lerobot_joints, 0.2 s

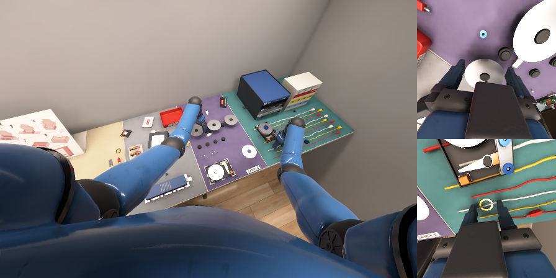R joints 18 33 56 0 -89 -45, 601 -381 25, -1 0 -100, 45 -89 0, 46. L joints -5 40 48 0 -88 -18, 655 160 50, 0 -1 -100, -40 -92 1, 94. Torso joints 730. Base. Camera 99 9 821, 52 7 -85, 14 -99 0
{"right_j1.pos": 17.6, "right_j2.pos": 33.3, "right_j3.pos": 55.7, "right_j4.pos": -0.2, "right_j5.pos": -89.2, "right_j6.pos": -44.6, "right_grip.pos": 49, "left_j1.pos": -5.4, "left_j2.pos": 40.0, "left_j3.pos": 48.3, "left_j4.pos": 0.3, "left_j5.pos": -88.3, "left_j6.pos": -17.9, "left_grip.pos": 100, "t1.pos": 730.0, "forward.pos": 0.0, "left.pos": 0.0, "turn_left.pos": 0.0}

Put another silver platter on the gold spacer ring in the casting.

{"right_j1.pos": 17.6, "right_j2.pos": 33.4, "right_j3.pos": 55.5, "right_j4.pos": -0.2, "right_j5.pos": -89.1, "right_j6.pos": -44.6, "right_grip.pos": 49, "left_j1.pos": -5.2, "left_j2.pos": 38.7, "left_j3.pos": 50.7, "left_j4.pos": 0.3, "left_j5.pos": -89.4, "left_j6.pos": -18.1, "left_grip.pos": 100, "t1.pos": 730.0, "forward.pos": 0.0, "left.pos": 0.0, "turn_left.pos": 0.0}
